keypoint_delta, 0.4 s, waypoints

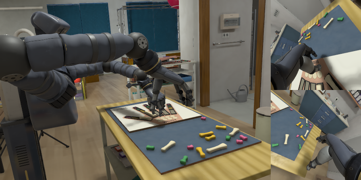R 92 212 666, 0 100 0, 94 0 34, 96, tips 15 -12 123, 21 106 124, 4 106 125, -13 107 122, -28 104 102. L 82 385 1080, 7 100 6, -65 0 76, 20, tips 15 -23 124, 15 -71 126, 6 -43 74, -10 -40 66, -21 -39 59. Base. Camera 463, -2 23 97, 100 8 0

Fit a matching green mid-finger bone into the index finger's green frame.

R500500500 L469501389533499499496499481t500500500i500500500m500500500r500500500l500500500 B500500500
